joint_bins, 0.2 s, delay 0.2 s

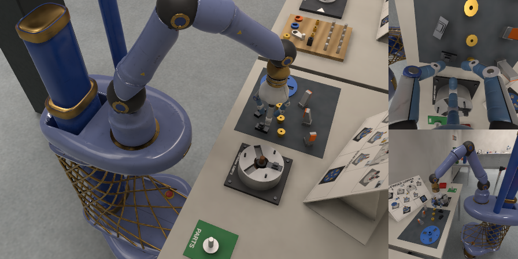R joints -13 23 20 108 -11 50 57, 440 210 934, 1 0 -100, 94 -33 1, 34, tips 0 -25 146, 22 13 147, -22 12 147. Torso joints 509. Base. Camera 550 -569 1817, -27 56 -78, 91 42 -2

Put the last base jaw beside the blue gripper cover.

156 130 150 126 118 133 45 61 128 128 128 128 128 128 128 128 128 128 128 128 128
